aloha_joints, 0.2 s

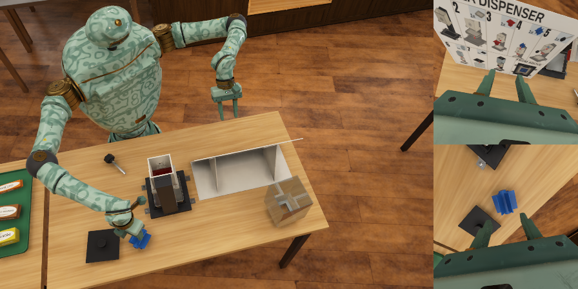R joints 109 44 -108 69 130 -97 -59, 601 -350 934, 1 0 -100, 92 38 1, 60. L joints 116 54 -90 114 115 -89 58, 532 196 1071, 41 -23 -88, -49 -87 -1, 45. Torso joints 274. Base. Camera 1087 -405 2109, -39 38 -84, 69 73 1
[2.021, 0.944, -1.563, 1.986, 2.006, -1.547, 1.016, 0.41, 1.908, 0.765, -1.891, 1.210, 2.266, -1.691, -1.038, 0.54, 0.274, 0.000, 0.000, 0.000]

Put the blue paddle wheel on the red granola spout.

[2.021, 0.943, -1.564, 1.985, 2.006, -1.547, 1.015, 0.41, 1.867, 0.763, -1.882, 1.213, 2.237, -1.650, -1.060, 0.54, 0.274, 0.000, 0.000, 0.000]
